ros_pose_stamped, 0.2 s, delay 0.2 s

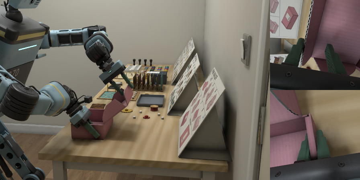R 488 -111 25, 66 2 -75, 3 -100 0, 9. L 586 42 181, 63 3 -78, -78 -2 -63, 44. Base. Camera 830 -1365 533, -14 96 -24, 99 14 0
right_pose: {position: {x: 0.4877, y: -0.1105, z: 0.0247}, orientation: {x: -0.937, y: -0.015, z: -0.350, w: 0.007}}
right_gripper: {position: 0.0092}
left_pose: {position: {x: 0.5861, y: 0.0421, z: 0.1807}, orientation: {x: -0.676, y: 0.658, z: -0.228, w: 0.242}}
left_gripper: {position: 0.0437}
base: {forward: 0.0000, left: 0.0000, turn_left: 0.000}

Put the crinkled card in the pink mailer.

right_pose: {position: {x: 0.4895, y: -0.1124, z: 0.0195}, orientation: {x: -0.931, y: -0.014, z: -0.366, w: 0.005}}
right_gripper: {position: 0.0000}
left_pose: {position: {x: 0.5739, y: 0.0404, z: 0.2185}, orientation: {x: -0.702, y: 0.680, z: -0.144, w: 0.155}}
left_gripper: {position: 0.0440}
